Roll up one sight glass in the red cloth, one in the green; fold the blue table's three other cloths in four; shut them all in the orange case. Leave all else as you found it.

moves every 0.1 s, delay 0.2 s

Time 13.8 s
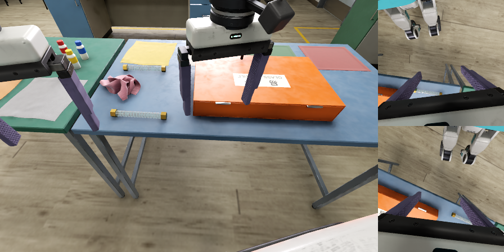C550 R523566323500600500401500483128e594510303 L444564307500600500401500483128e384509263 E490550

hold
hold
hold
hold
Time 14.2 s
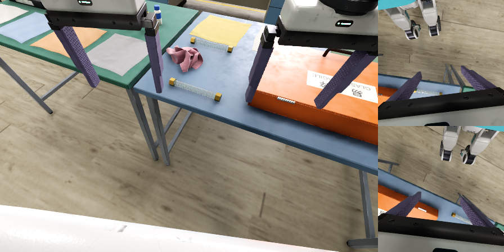C555 R549565313500600500401500513128e611509273 L469562322500600500401500513128e399507297 E507555

hold
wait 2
B503500509
B510500525
R499500501 B517501542
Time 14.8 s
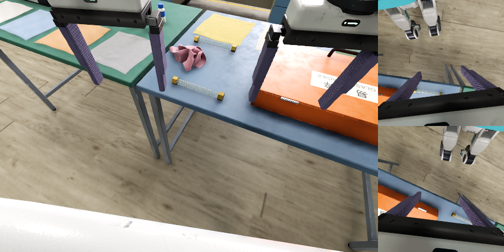C555 R550565313500600500401500514128e612509272 L470562322500600500401500514128e400507298 E508555

L498501501 B522501555
R499500501 B524501562
R499500500 B524501562
B522501555
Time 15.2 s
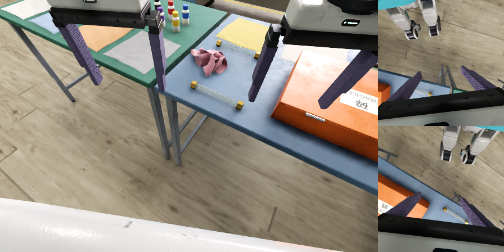C555 R550565313500600500401500514128e612509272 L469562322500600500401500514128e399507298 E508555

B517501544
B511501527
L501499499 B506500510
R502500499 L502500500 B510500500
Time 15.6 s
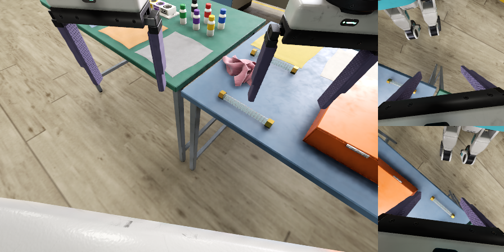C555 R550565313500600500401500514128e612509270 L469562322500600500401500514128e400507298 E508555

L502500500 B523500498
B539500499
B550500500
L500501502 B557500500
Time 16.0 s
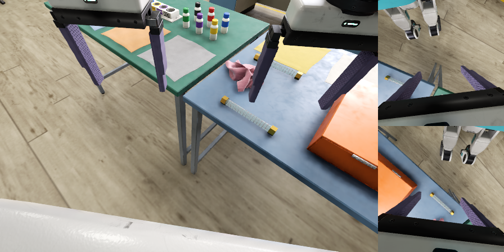C555 R550565313500600501401500514128e612509272 L470562322500600500401500514128e400507299 E508555

B559500500
B555500500
B547500500
B536500500
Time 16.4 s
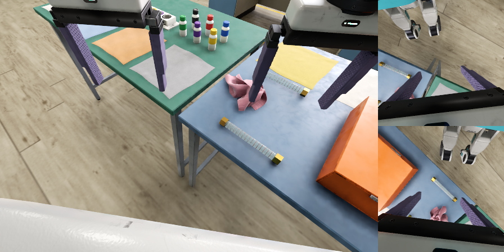C555 R550565313500600500401500514128e612509271 L470562322500600500401500514128e399507298 E508555

B522500500
B508500498
B501500491
B502500478
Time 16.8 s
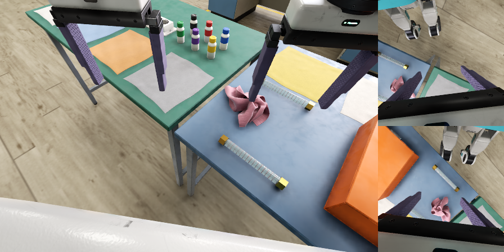C555 R550565313500600500401500514128e612509271 L470562322500600500401500514128e399507297 E508555

R501500500 B507500464
L502501502 B511499452
R501500500 B513499443
B514499435
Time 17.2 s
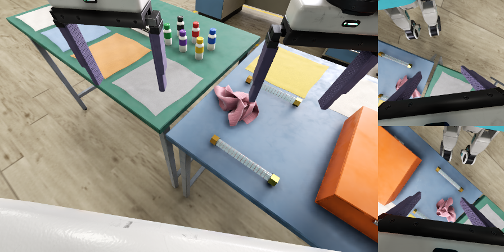C555 R550565313500600500401500514128e611509273 L470562322500600500401500514128e398507296 E508555

B516499429
B516499426
B516499426
B515499429
